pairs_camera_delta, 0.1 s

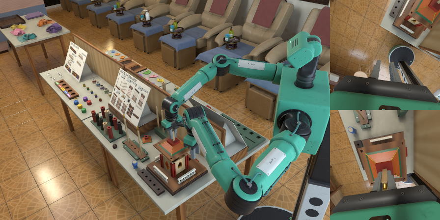R 44 145 1640, 7 82 57, 80 -39 46, 14. L 133 193 1291, 7 82 57, 57 -50 65, 26. Base. Camera 2166, -7 -82 -57

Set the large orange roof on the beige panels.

R: position x=-2 y=+15 z=+9 rotation rx=+0.1 ry=-0.2 rz=+0.3 grip=-7 | L: position x=+0 y=-4 z=-15 rotation rx=+0.1 ry=+2.2 rz=+1.6 | base forward=+0 left=+0 turn_left=+0.0
